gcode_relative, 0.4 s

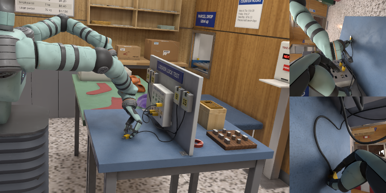R 493 -85 872, -45 -29 -85, 55 -84 0, 7, tips 13 24 105, 13 51 106, 5 36 62. L 510 170 1048, 53 -1 -85, 0 100 -1, 28, tips 13 -11 104, 13 -67 105, 5 -37 63. Base. Camera 209 -1124 1338, 30 92 -27, 95 -29 8

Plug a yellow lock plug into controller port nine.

T1 G91 G1 X-0.2 Y0.9 Z13.3 A-0.1 B0.1 C2.0 S0.0
T1 M100 (thumb) 1.0 12.1 -4.6
T1 M100 (index) 2.3 -12.2 -5.4
T1 M100 (middle) 0.0 0.2 -2.3
T2 G91 G1 X0.0 Y0.0 Z0.0 A0.0 B0.0 C0.0 S28.0
